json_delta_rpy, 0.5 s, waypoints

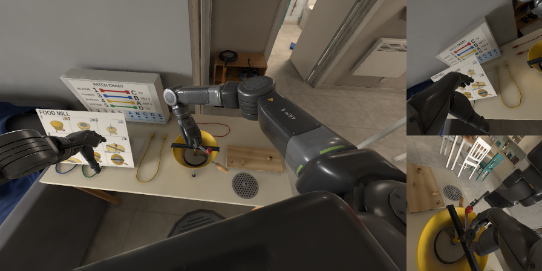R 431 -81 903, 0 0 -100, -96 -26 0, 25, tips 15 25 124, 24 66 126, 6 63 126, -10 41 66, -22 39 60. L 385 254 1028, 0 0 -100, -100 0 0, 96, tips 15 12 123, 21 -106 124, 4 -106 125, -13 -107 122, -28 -104 102. Base. Head -16 54. Camera 62 -17 1467, 56 -16 -81, -27 -96 0

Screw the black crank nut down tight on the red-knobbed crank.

{"right": {"position": {"x": -0.2, "y": 0.4, "z": -4.3}, "rotation": {"roll": -0.1, "pitch": 0.1, "yaw": -1.0}, "grip": 0.06, "thumb": {"thumb_x": 2.0, "thumb_y": 17.8, "thumb_z": -4.2}, "index": {"index_x": -0.6, "index_y": -9.5, "index_z": -2.4}, "middle": {"middle_x": 0.2, "middle_y": -5.4, "middle_z": -3.1}, "ring": {"ring_x": 0.0, "ring_y": 0.0, "ring_z": -4.5}, "little": {"little_x": 1.0, "little_y": 0.0, "little_z": -3.0}}, "left": {"position": {"x": 0.1, "y": 0.0, "z": 0.0}, "rotation": {"roll": 0.0, "pitch": -0.1, "yaw": 0.0}}, "base": {"forward": 0.1, "left": 0.0, "turn_left": 0.0}}
